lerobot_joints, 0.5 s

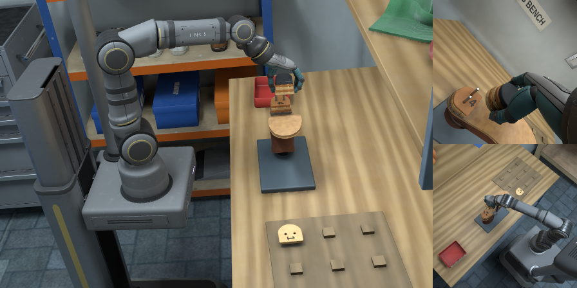R joints -23 -8 -4 106 -12 46 22, 458 125 250, 0 2 -100, 100 6 0, 45, tips 13 10 105, 18 67 105, 3 68 105. Torso joints 485. Base. Camera 444 -1151 1002, -12 80 -58, 99 7 -10
{"j1.pos": -22.9, "j2.pos": -7.8, "j3.pos": -3.7, "j4.pos": 106.2, "j5.pos": -12.3, "j6.pos": 46.1, "j7.pos": 21.7, "grip.pos": 56, "thumb_x.pos": 12.9, "thumb_y.pos": 9.8, "thumb_z.pos": 104.5, "index_x.pos": 17.9, "index_y.pos": 67.4, "index_z.pos": 105.3, "middle_x.pos": 3.4, "middle_y.pos": 67.6, "middle_z.pos": 105.1, "t1.pos": 484.7, "forward.pos": 0.0, "left.pos": 0.0, "turn_left.pos": 0.0}

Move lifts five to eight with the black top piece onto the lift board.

{"j1.pos": -18.2, "j2.pos": -6.2, "j3.pos": -14.4, "j4.pos": 102.7, "j5.pos": -0.7, "j6.pos": 46.5, "j7.pos": 0.5, "grip.pos": 37, "thumb_x.pos": 13.8, "thumb_y.pos": 29.9, "thumb_z.pos": 101.5, "index_x.pos": 16.9, "index_y.pos": 54.2, "index_z.pos": 103.3, "middle_x.pos": 3.5, "middle_y.pos": 59.5, "middle_z.pos": 103.4, "t1.pos": 484.8, "forward.pos": 0.0, "left.pos": 0.0, "turn_left.pos": 0.0}
